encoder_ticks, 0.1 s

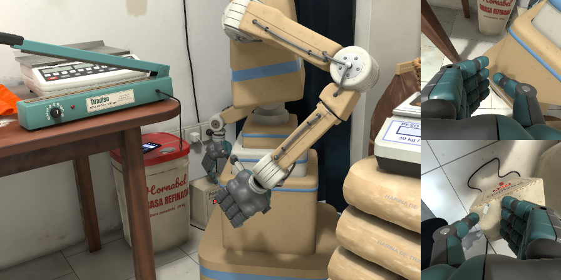R joints -5 22 74 25 -61 -34, 279 -432 224, 0 -1 -100, 90 43 0, 50, tips 0 -41 180, 43 35 183, 14 35 183, -14 35 183, -43 35 183. L joints -57 37 111 106 -38 -11, 80 308 443, 44 -54 -72, -66 -74 14, 7, tips 0 18 180, 43 -15 183, 14 -15 183, -14 -15 183, -43 -15 183. Torso joints 255. Camera -139 1586 1120, 21 -92 -33, -98 -20 -5
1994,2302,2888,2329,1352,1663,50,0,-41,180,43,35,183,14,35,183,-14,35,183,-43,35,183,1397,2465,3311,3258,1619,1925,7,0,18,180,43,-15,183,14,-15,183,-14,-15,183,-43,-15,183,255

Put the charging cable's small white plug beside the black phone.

1994,2301,2887,2328,1356,1663,24,0,-22,175,43,28,181,14,28,181,-14,28,181,-43,28,181,1397,2465,3311,3258,1619,1926,8,0,18,180,43,-15,184,14,-15,184,-14,-15,184,-43,-15,184,255
